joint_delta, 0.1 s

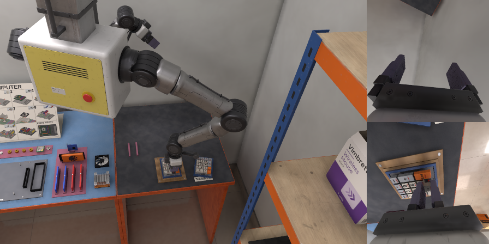R joints 17 66 -102 115 8 -48 -24, 94 -342 61, 0 0 -100, -91 -40 0, 15. L joints 45 -4 -45 115 30 -102 17, 456 -118 517, 42 -53 -74, 78 62 -1, 94. Torso joints 590. Base. Camera -838 -524 1298, 71 12 -70, 23 -97 7

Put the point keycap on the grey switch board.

R499501500495499504500495 B500500500
